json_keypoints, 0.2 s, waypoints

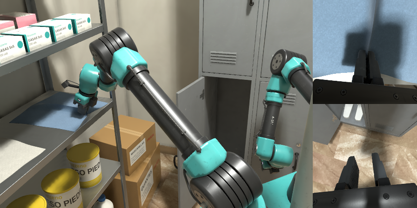R 433 -336 592, 58 -22 -79, -35 -94 0, 28. L 779 417 920, 31 26 -92, 65 -76 1, 3. Camera -443 561 1515, 83 -33 -44, -39 -92 -5
{"right": {"points": [363.1, -309.8, 686.4, 441.1, -313.5, 592.1, 424.1, -358.3, 592.1]}, "left": {"points": [742.3, 385.8, 1030.2, 786.5, 407.9, 920.2, 771.4, 425.4, 920.1]}}

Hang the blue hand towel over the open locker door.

{"left": {"points": [738.7, 383.7, 1037.3, 783.3, 405.0, 927.2, 766.8, 424.1, 927.1]}}
